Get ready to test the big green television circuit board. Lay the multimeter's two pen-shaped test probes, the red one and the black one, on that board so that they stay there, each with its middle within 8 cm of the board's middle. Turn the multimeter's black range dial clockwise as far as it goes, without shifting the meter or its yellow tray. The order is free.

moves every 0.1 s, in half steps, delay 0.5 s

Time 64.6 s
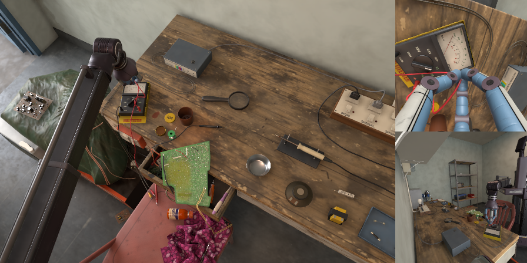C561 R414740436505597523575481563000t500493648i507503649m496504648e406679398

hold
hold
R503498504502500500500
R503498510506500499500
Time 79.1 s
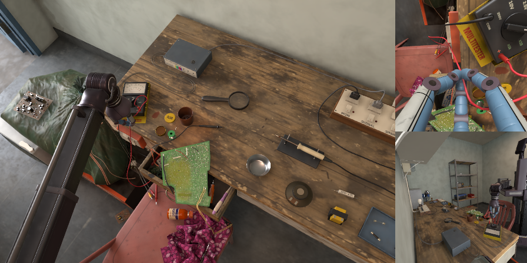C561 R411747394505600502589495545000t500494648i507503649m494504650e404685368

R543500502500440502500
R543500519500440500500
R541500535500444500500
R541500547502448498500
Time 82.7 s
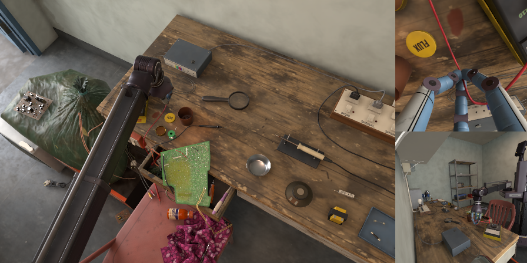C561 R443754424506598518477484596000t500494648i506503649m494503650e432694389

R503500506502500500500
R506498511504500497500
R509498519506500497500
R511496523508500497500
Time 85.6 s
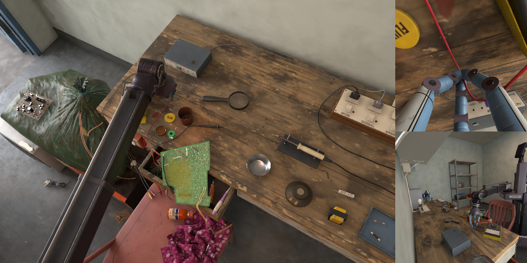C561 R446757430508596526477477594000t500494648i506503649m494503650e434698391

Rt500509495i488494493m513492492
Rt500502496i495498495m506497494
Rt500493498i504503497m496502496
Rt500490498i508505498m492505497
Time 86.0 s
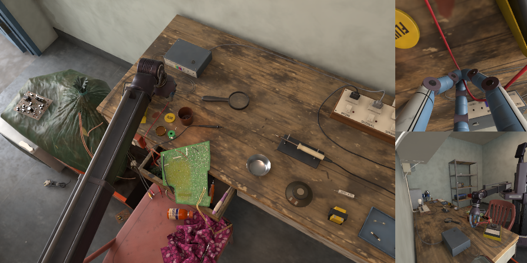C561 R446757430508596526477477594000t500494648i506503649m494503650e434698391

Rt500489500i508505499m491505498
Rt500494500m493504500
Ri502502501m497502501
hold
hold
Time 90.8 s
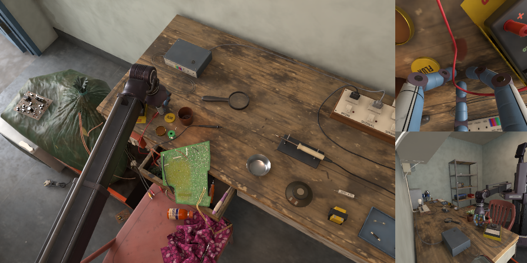C561 R438759418505599514477488597018t500483646i515509647m486509647e428698385

hold
hold
hold
hold
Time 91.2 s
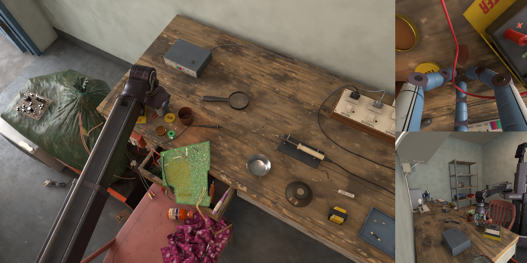C561 R437759416504599512477489597018t500483646i515509647m486509647e428698384

hold
hold
R500498498
R500490498e498492500
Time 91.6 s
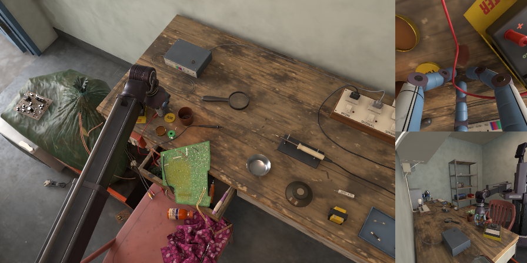C561 R437759416504599512477489597018t500483646i515509647m486509647e428698385

R500482500e498482500
R500480500e500480502
hold
hold
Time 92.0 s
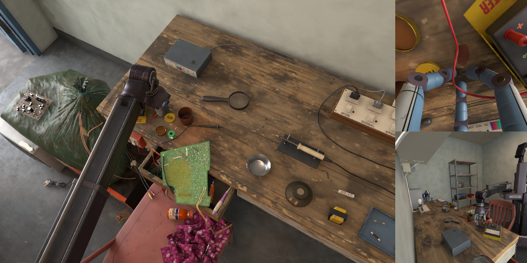C561 R437759416504599512477489597018t500483646i515509647m486509647e428698385

hold
hold
Rt500499501i501501500m498501500
R504498497t500493501i506503500m494503500
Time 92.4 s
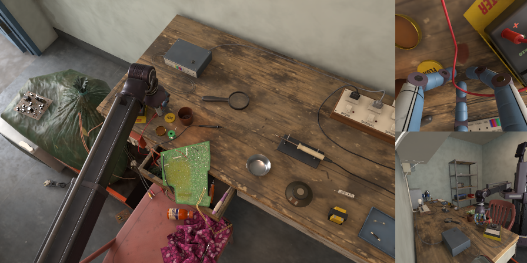C561 R437757416504599512477489597018t500483646i515509647m486509647e428696384

R506498497t500488500i511506500m489506500
R506500497t500484500i515508500m486508500
R506500497t500484500i515508500m485508500
R507500495m490506500
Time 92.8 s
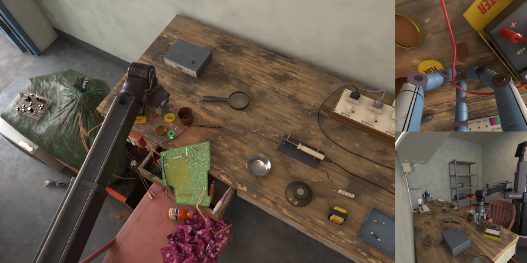C561 R437756416504599512477489597018t500483646i515509647m486509647e428695384

R507498495
R507498495
R508500497
R508500497
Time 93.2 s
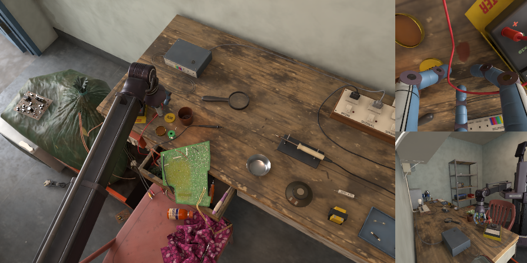C561 R438756415504599512477489597039t500471647i524514647m476514647e428695384

R506500497
R506500497
hold
hold
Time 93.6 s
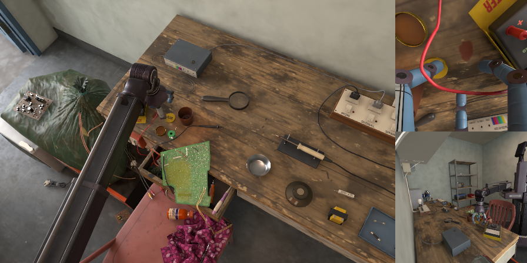C561 R439756415504599512477489597062t500461647i534519647m467519647e429695384

hold
hold
hold
hold
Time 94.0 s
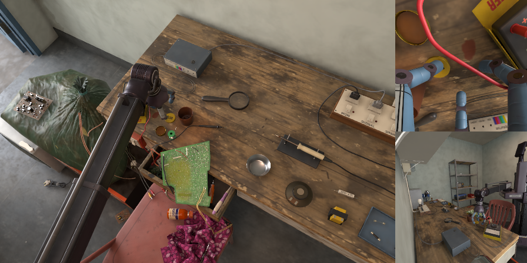C561 R440756414504599512477489597062t500461647i534519647m466519647e430695383

hold
hold
hold
R498496500
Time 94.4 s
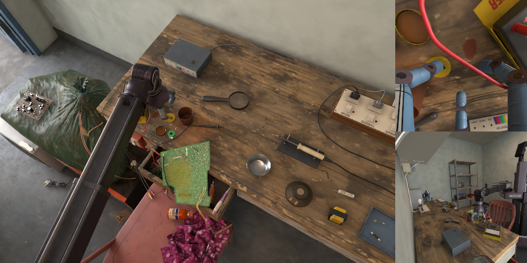C561 R440756414504599512477489597062t500461647i534519647m466519647e431695383

R500484500e498484500
R500466498e500468500
R500448498e500454498
R500434498e500444498
R500430500e500442498
R500430500e500442498
R500430500e500444500
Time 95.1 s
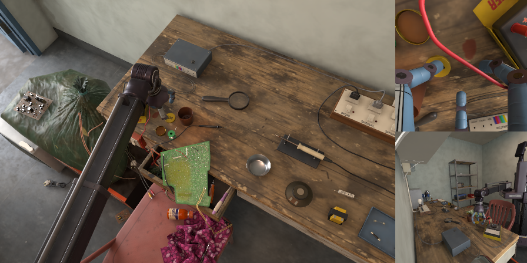C561 R440755414504599512477489597062t500461647i534519647m466519647e430694383

R500432500e500444500
R500440500e501444504
R500456500e501456504
Ri499501500
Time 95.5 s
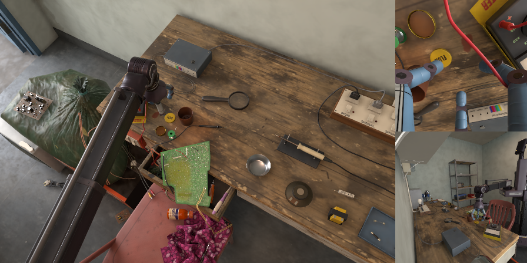C561 R440747414504599512477489597062t500461647i534519647m466519647e430686383

hold
hold
hold
hold
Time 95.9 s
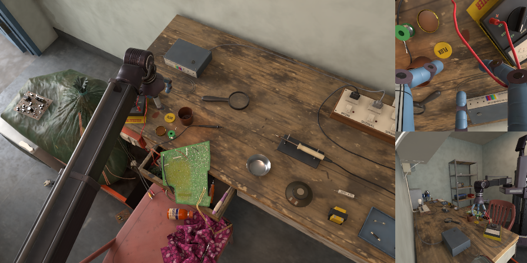C561 R440737414504599512477489597062t500461647i534519647m466519647e430676383

hold
hold
hold
R500510500e500510502
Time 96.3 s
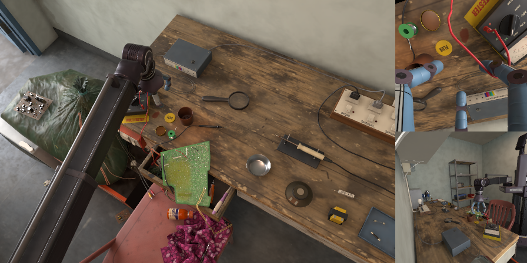C561 R440734414504599512477489597062t500461647i534520647m466519647e430673383

R500526500e500526502
R500546500e500542502
R500556500e500552502
R500556500e500556500
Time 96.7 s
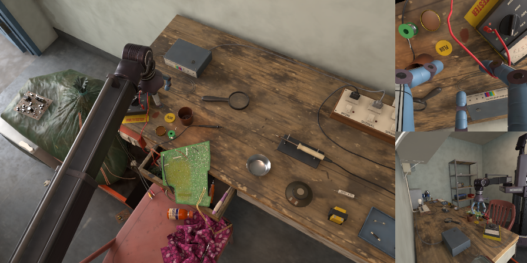C561 R440734414504599512477489597062t500461647i534520647m466519647e430673383

R500544500e500544500
hold
hold
hold
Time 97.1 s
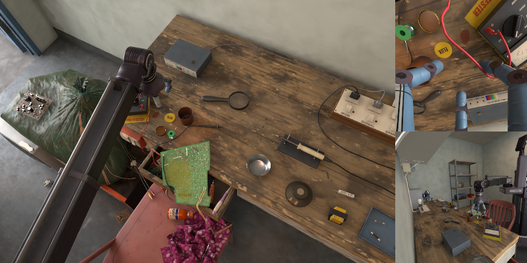C561 R440738414504599512477489597062t500461647i534520647m466519647e430676383

hold
R502500498i501500500m499500500
R504500497t500498500i502501500m498501500
R505500495t500495500i504502500m496502500
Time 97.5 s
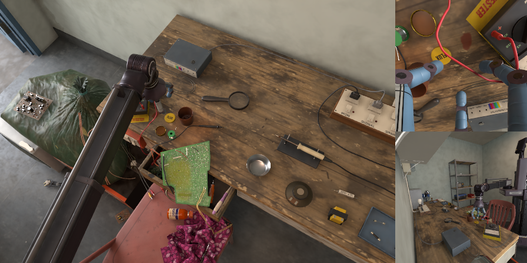C561 R440745414504599512477489597062t500461647i534520647m466519647e430684383

R507500493t500498500i502501500m498501500
R507500489t500495500i505503500m495503500
R506500487t500498500i502501500m498501500
R504500485t500494500i505503500m495503500
R504500485t500498500i502501500m498501500
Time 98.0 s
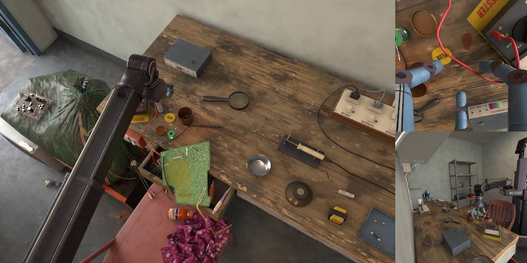C561 R440745414504599512477489597064t500460647i535520647m465520647e430684383

R504500485t500494500i506503500m494503500
R504500485t500498500i502501500m498501500
R504500485t500494500i506503500m494503500
R506500485t500498500i502501500m498502500
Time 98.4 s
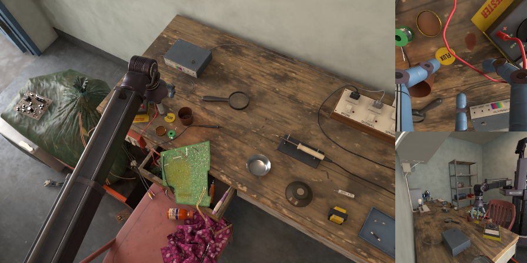C561 R441745412504599512477489597073t500455647i538522647m462522647e431684381

R506500487t500494500i505503500m495503500
R507500489t500498500i502502500m498502500
R505500491t500494500i505503500m495503500
R505500493
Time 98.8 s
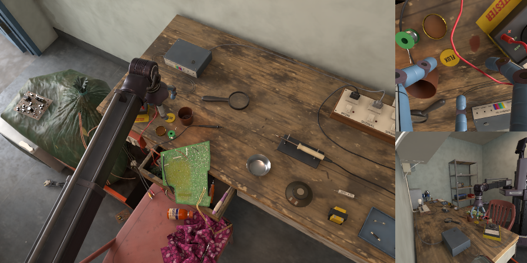C561 R442745410504599512477489597082t500450647i542524647m457524647e432684379

R505500495
hold
hold
hold
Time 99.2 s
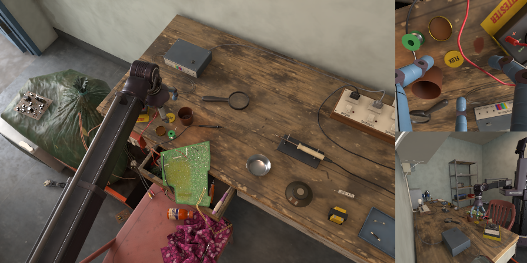C561 R443745408504599512477489597092t500446647i547527647m453527647e433684377

R500498500
R500488500e500490502
R500472500e500472502
R500454500e500458500
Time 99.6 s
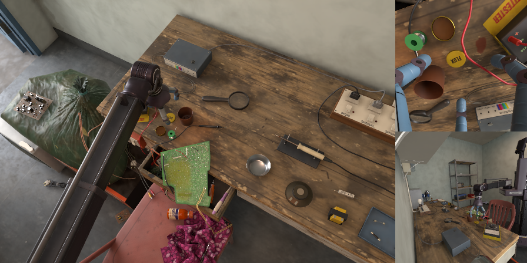C561 R444745407504599512477489597099t500442647i550529647m450529647e434684376

R500442500e500446500
R500438500e500442500
R500448500e500448500
R500464500e500464500
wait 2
